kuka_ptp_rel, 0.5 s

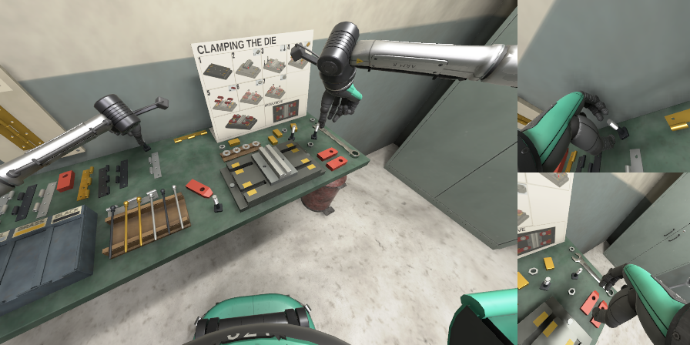R joints 116 47 -106 99 -115 93 -77, 570 -257 141, 0 0 -100, 61 -79 0, 41, tips 15 19 124, 23 75 125, 7 75 125, -10 40 66, -21 39 60. L joints 67 52 -63 94 19 -81 78, 637 350 66, 23 19 -95, -74 -60 -30, 37, tips 15 -19 124, 23 -74 125, 5 -69 125, -10 -41 66, -21 -39 60. Torso joints 231. Base. Camera 140 -8 428, 65 -7 -76, -9 -100 1

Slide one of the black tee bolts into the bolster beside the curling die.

R: PTP_REL {A1 -6.42, A2 1.15, A3 0.05, A4 -13.41, A5 -1.05, A6 -26.33, A7 -32.57}
R: GRIP(24.7)
R: SET_thumb({thumb_x 0.5, thumb_y 6.3, thumb_z -0.4})
R: SET_index({index_x 0.0, index_y -3.2, index_z -0.5})
R: SET_middle({middle_x 0.0, middle_y -3.1, middle_z -0.5})
R: SET_little({little_x -0.1, little_y 0.0, little_z -1.0})
L: PTP_REL {A1 -1.71, A2 -0.46, A3 -0.32, A4 -1.19, A5 -1.07, A6 2.17, A7 0.80}
L: GRIP(22.2)
L: SET_thumb({thumb_x 0.2, thumb_y -5.7, thumb_z 0.0})
L: SET_index({index_x -0.1, index_y 5.5, index_z 0.5})
L: SET_middle({middle_x -0.3, middle_y 9.9, middle_z 0.2})
